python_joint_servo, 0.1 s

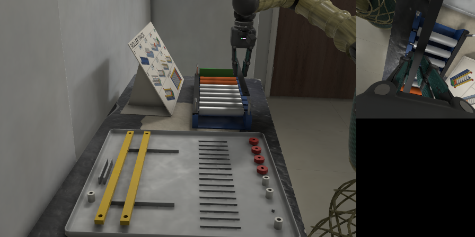R joints 138 74 58 136 -72 -91 -28, 484 -324 932, 1 1 -100, 100 -6 1, 20. Torso joints 479. Base. Camera 720 989 1335, -1 -91 -41, -100 1 1
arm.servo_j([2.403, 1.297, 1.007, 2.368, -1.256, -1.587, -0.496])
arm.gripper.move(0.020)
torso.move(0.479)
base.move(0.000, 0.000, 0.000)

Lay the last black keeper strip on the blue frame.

arm.servo_j([2.455, 1.436, 0.993, 2.400, -1.276, -1.696, -0.560])
arm.gripper.move(0.000)
